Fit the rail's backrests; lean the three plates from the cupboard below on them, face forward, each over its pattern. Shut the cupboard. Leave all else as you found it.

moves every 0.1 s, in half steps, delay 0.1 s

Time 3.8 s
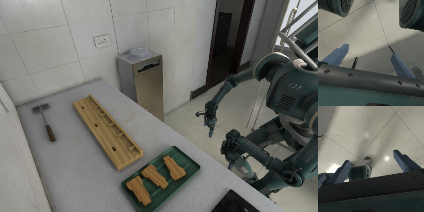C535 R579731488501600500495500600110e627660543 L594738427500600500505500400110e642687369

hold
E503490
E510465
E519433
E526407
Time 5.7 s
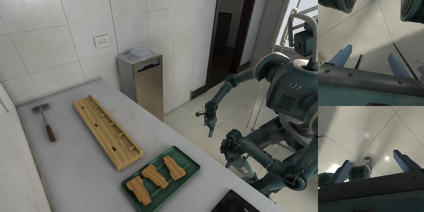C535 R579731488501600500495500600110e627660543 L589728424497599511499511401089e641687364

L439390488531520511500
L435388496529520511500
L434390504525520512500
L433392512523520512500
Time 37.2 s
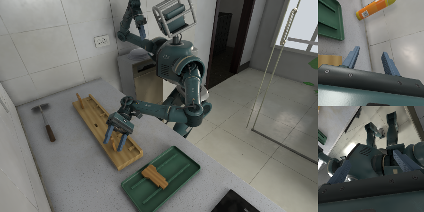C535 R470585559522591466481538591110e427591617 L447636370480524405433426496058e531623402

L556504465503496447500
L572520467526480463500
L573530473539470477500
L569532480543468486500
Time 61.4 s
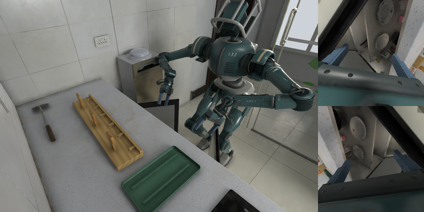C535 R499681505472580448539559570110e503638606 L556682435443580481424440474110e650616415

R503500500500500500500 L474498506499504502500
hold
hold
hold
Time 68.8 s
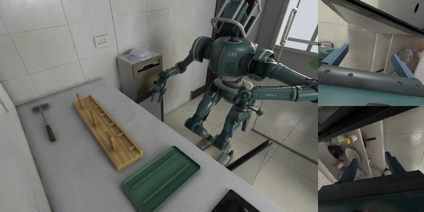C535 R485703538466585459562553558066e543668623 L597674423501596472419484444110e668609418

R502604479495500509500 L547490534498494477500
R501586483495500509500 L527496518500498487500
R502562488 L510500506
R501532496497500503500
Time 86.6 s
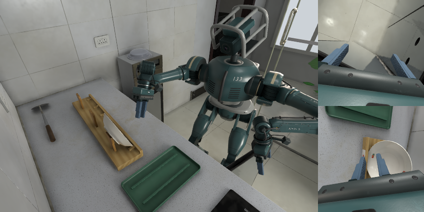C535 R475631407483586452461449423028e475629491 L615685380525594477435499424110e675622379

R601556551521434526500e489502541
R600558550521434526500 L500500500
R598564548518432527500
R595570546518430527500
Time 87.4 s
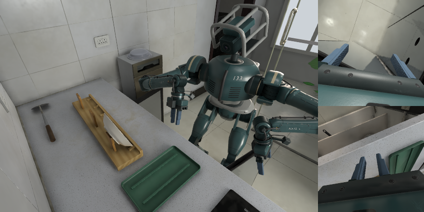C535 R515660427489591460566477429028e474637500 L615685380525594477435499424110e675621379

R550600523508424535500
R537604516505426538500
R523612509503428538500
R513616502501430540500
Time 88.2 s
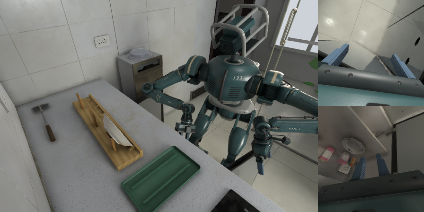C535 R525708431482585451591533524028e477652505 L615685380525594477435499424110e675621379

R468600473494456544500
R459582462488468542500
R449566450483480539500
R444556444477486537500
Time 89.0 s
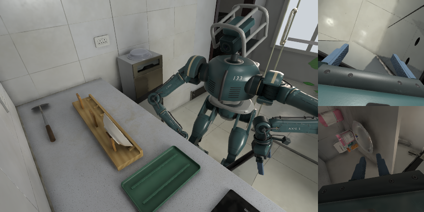C535 R506741413459553426539584538028e486667499 L615685380525594477435499424110e675621379

R451542451482496534500
R461532461485498526500
R477516477490500515500
hold
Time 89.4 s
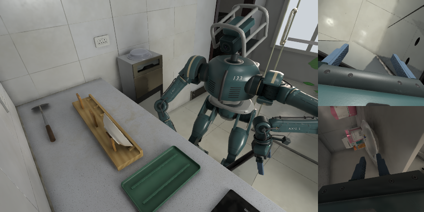C535 R497750403452534419517594529028e496675492 L615685380525594477435499424110e675621379

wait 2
R498498499
hold
R497498498
hold
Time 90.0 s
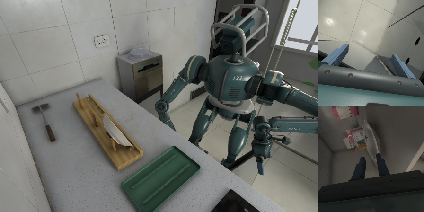C535 R496750403451533419517595528028e498676491 L615685380525594477435499424110e675621379

hold
hold
R492516490
R485532480
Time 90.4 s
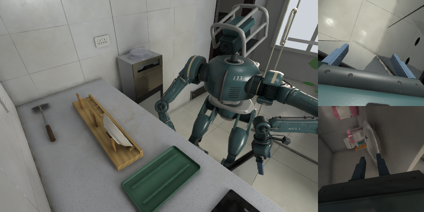C535 R496749403451533419517595528028e497676491 L615685380525594477435499424110e675621379

R481540472
R479540471
R482530473
R484520477
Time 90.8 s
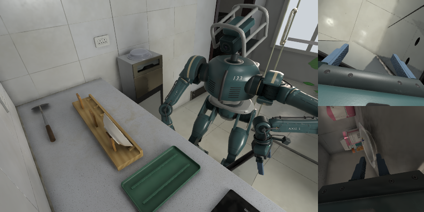C535 R492757397451532419517595528028e505680486 L615685380525594477435499424110e675621379

R484512477
R487510476e524506475
R487510476
R486508478
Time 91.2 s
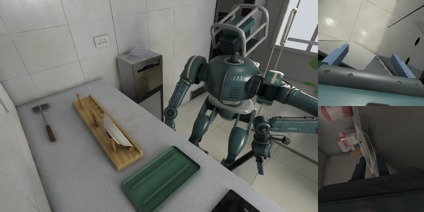C535 R488761392451532419517595528028e512682480 L615685380525594477435499424110e675621379

R491508489
R495506494499502502472
hold
hold
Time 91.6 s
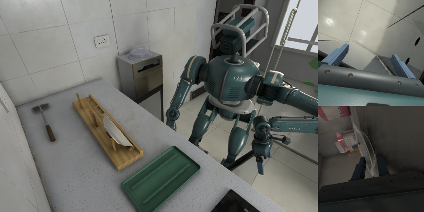C535 R487762389452535420518594530027e515682478 L615685380525594477435498424110e675621379

hold
hold
hold
R502504504
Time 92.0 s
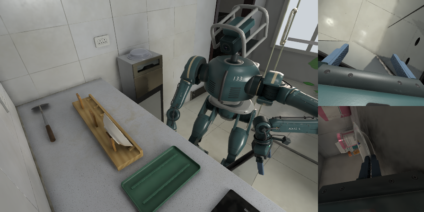C535 R486761389451534420518594529005e515682477 L615685380525594477435499424110e675621379

hold
R502496504
R502480504
R501464503
R498452499
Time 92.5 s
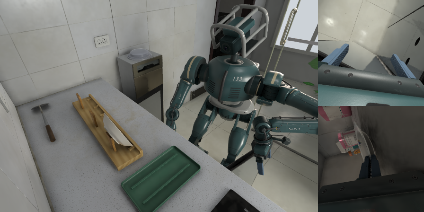C535 R487760389451534420518594529004e513681478 L615685380525594477435499424110e675621379

R500462500
R500480500
hold
hold
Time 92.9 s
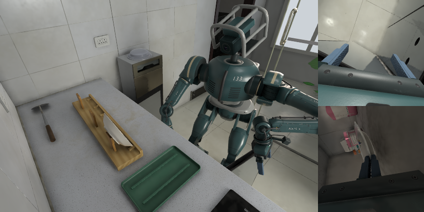C535 R487753389451534420517594529004e505677481 L615685380525594477435499424110e675621379

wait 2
R502500501
R502500501496500502500
R502500501
hold
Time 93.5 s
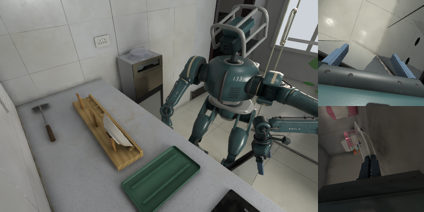C535 R487753389451532419517595528004e505678481 L615685380525594477435499424110e675621379

hold
R513492524502498487500
R529482547505498472500
R539472566509498462500
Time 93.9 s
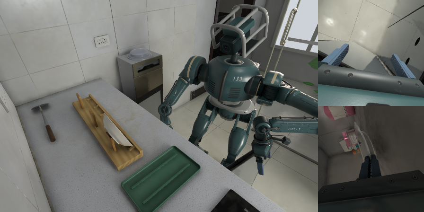C535 R489753393454537420524593530004e503677483 L615685380525594477435499424110e675621379

R550466576512496455500
R557456586514496451500
R565444589520496450500e432426563
R569432589526498455500
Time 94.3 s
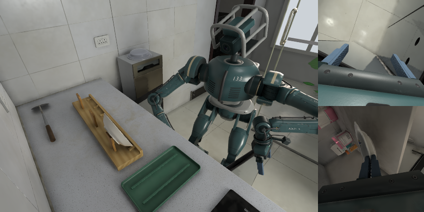C535 R502743413475562426555572542004e482662502 L615685380525594477435499424110e675621379

R568424584531498463500
R567420576533500470500
R566412570537502475500
R564408566539504479500
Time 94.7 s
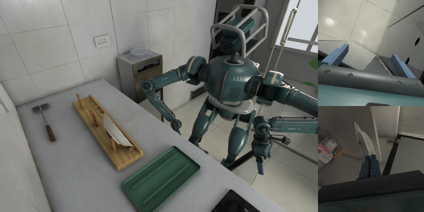C535 R514728428490581442569547555004e475648506 L615685380525594477435499424110e675621379

R560404564541506482500
R556398563542516485500
R547398562539528486500
R534394563536544483500
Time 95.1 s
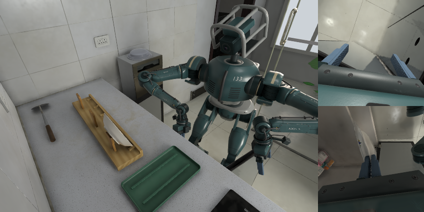C535 R526707441498596471579519558004e472630502 L615685380525594477435499424110e675621379

R524390560533560484500
R516388557531570487500
R510384556528576491500
R502382550526576494500e503436527
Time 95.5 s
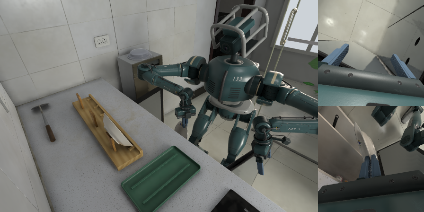C535 R531683454501600496598500519004e472618502 L615685380525594477435499424110e675621379

R494380544523574499500e506432533
R481380535515574503500e508440545
R465382527506574509500e511446554
R443384512497574515500e512452560
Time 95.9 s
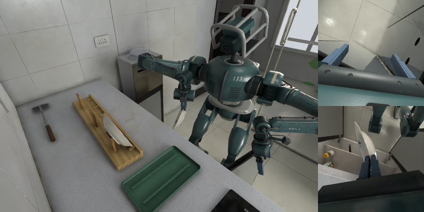C535 R528658463503600509593501464004e474605509 L615685380525594477435499424110e675621379

R426394498489570519500e512464557
R409406488481564521500e510478556
R393420482474560523500e508490552
R384436478473558525500e505498542
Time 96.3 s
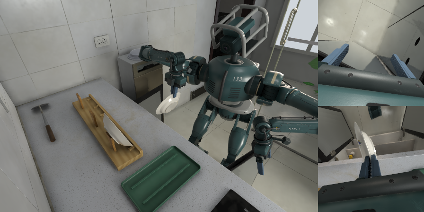C535 R511637462491600500564506423004e476597522 L615685380525594477435499424110e675621379

R379448477473554525500e503504534
R371456479474552523500e502508528
R369466485477550523500e501510520
R366474490481548524500e499510512
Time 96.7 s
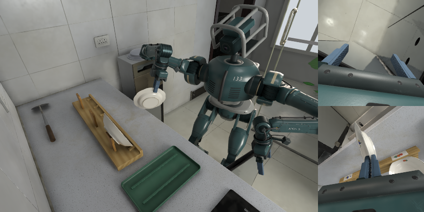C535 R484626458472595489529497404004e477598530 L615685380525594477435499424110e675621379

R363480498484550523500e498508503
R363486505490550522500e498504496
R366492511496548524500e497500486
R368496515499546526500e496500481
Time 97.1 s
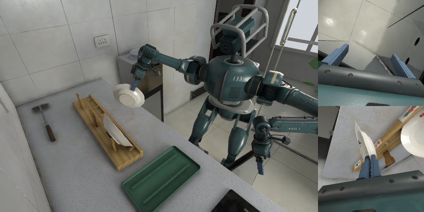C535 R455623458453588494494490401004e476600532 L615685380525594477435499424110e675621379

R364496520501546530500e497496473
R372498523507540529500
R382496526516532526500
R391496527523526523500
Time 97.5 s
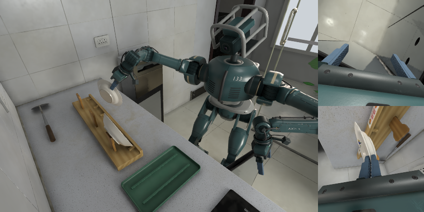C535 R428623463438577515465489407004e475600527 L615685380525594477435499424110e675621379

R398498524526520523500
R399502527527518521500
R401506527526516523500e498502443
R410510525523516523500e500506444
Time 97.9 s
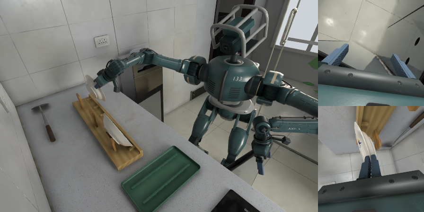C535 R403624470431560540450501414004e475600514 L615685380525594477435499424110e675621379

R426510522518514520500
R454506514511508515500
R479502505
hold
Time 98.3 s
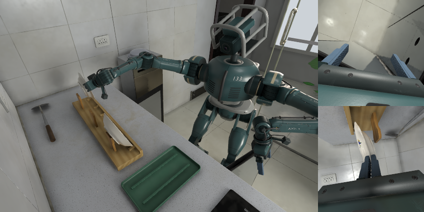C535 R392626473429550550444503417004e475602507 L615685380525594477435499424110e675621379

hold
hold
R501498498503500499500
R499498497
hold
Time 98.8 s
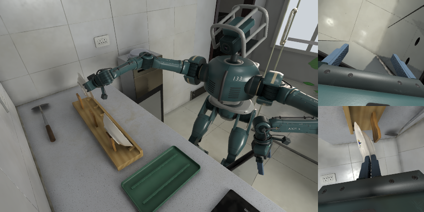C535 R392626473429550550444503417004e475602507 L615685380525594477435499424110e675621379

hold
R500500500
R497516498501500496500
R496534495499500487500
R495536494500500486500
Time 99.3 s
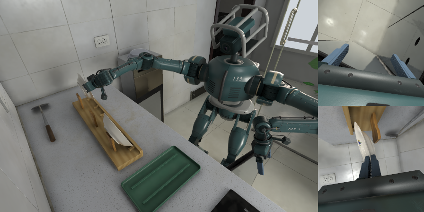C535 R392627473430551550444504417004e475603505 L615685380525594477435499424110e675621379

R495526494502500487500
R493518493505500489500
R490514493508500491500
R491512492511500491500
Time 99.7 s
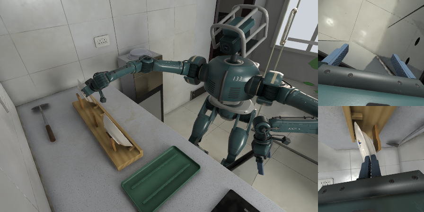C535 R390634471436558550445511417004e475605500 L615685380525594477435499424110e675621379

R493510493510500490516
R496506495
R498504499
hold
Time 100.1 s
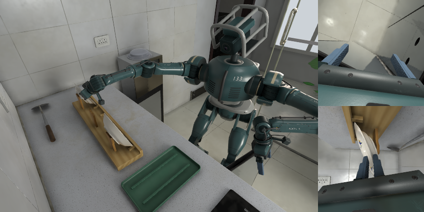C535 R389636470440560554446519418017e477608491 L615685380525594477435499424110e675621379

hold
hold
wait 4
R501500503
hold
